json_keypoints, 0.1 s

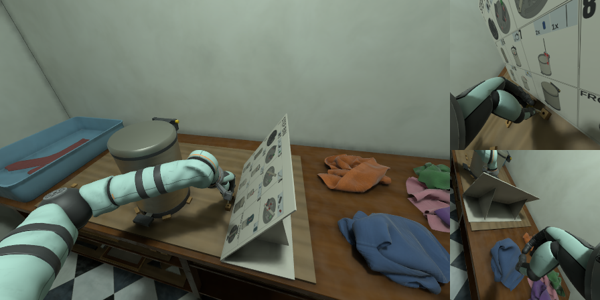R 379 -332 1114, 0 0 -100, 86 50 0, 0, tips 15 32 91, 16 47 91, 6 36 63. L 559 138 890, 0 0 -100, -96 27 0, 4, tips 13 -30 104, 20 -44 105, 5 -48 105. Base. Camera 181 23 1334, 79 24 -56, 26 -96 -5
{"right": {"points": [379.0, -331.8, 1234.2, 370.3, -336.7, 1114.2, 387.6, -326.6, 1114.2], "thumb": [14.7, 31.9, 90.8], "index": [15.7, 46.7, 91.4], "middle": [5.5, 36.1, 62.6]}, "left": {"points": [559.4, 137.9, 1009.8, 547.8, 141.2, 889.8, 570.7, 134.7, 889.7], "thumb": [13.1, -29.6, 104.0], "index": [19.8, -44.2, 104.9], "middle": [5.5, -47.9, 105.0]}, "base": [0.0, 0.0, 0.000]}

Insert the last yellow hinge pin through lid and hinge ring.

{"right": {"points": [378.9, -331.7, 1234.3, 370.2, -336.5, 1114.3, 387.5, -326.4, 1114.3], "thumb": [14.6, 32.0, 90.8], "index": [15.6, 45.9, 91.6], "middle": [5.5, 36.2, 62.7]}, "left": {"points": [560.2, 144.4, 1032.5, 550.3, 140.7, 912.5, 569.8, 135.3, 912.8], "thumb": [13.0, -35.5, 102.3], "index": [19.2, -42.0, 104.0], "middle": [5.2, -43.5, 103.1]}}
